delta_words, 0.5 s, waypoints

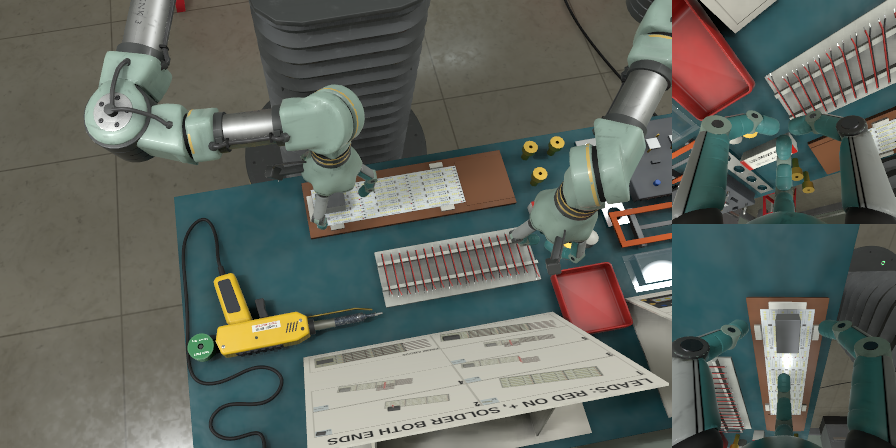R -22 894 424, 0 100 -1, 34 1 94, 88, tips 0 -53 147, 45 26 147, -45 26 147. L 322 891 339, 0 100 1, -98 0 -17, 13, tips 0 14 133, 13 -7 133, -13 -7 133. Base. Camera 951, -2 92 38, 100 2 0

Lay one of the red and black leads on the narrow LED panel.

R left 105 up 31 near 167 ccw 25 open 3t500499500i502501500m498501500 L right 0 open 1t500501499i500500500m500500500 B500500500
